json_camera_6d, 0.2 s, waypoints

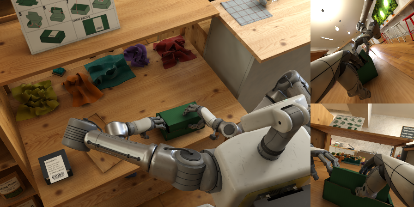R 159 78 1602, -66 26 70, -31 -95 5, 46, tips 13 19 133, 25 78 135, 7 84 135, -11 88 132. L 1 141 1599, 43 33 84, -80 57 18, 79, tips 11 -4 134, 25 -99 135, 7 -99 135, -12 -99 131. Base. Camera 1433, 5 -59 -81
{"right": {"position": [0.159, 0.078, 1.602], "rotation": [-0.681, 0.183, -0.710, -0.310, -0.949, 0.053], "gripper": 0.046, "thumb": [0.013, 0.019, 0.133], "index": [0.025, 0.078, 0.135], "middle": [0.007, 0.084, 0.135], "ring": [-0.011, 0.088, 0.132]}, "left": {"position": [0.001, 0.141, 1.599], "rotation": [0.417, 0.750, -0.514, -0.800, 0.571, 0.184], "gripper": 0.079, "thumb": [0.011, -0.004, 0.134], "index": [0.025, -0.099, 0.135], "middle": [0.007, -0.099, 0.135], "ring": [-0.012, -0.099, 0.131]}, "base": [0.000, 0.000, 0.000]}

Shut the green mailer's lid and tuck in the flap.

{"right": {"position": [0.163, 0.081, 1.604], "rotation": [-0.701, 0.119, -0.703, -0.339, -0.923, 0.182], "gripper": 0.047, "thumb": [0.014, 0.018, 0.133], "index": [0.025, 0.079, 0.135], "middle": [0.007, 0.084, 0.135], "ring": [-0.011, 0.088, 0.131]}, "left": {"position": [0.000, 0.145, 1.603], "rotation": [0.418, 0.746, -0.519, -0.810, 0.565, 0.160], "gripper": 0.065, "thumb": [0.011, -0.003, 0.134], "index": [0.025, -0.098, 0.136], "middle": [0.006, -0.088, 0.135], "ring": [-0.012, -0.100, 0.131]}, "base": [0.000, 0.000, 0.000]}
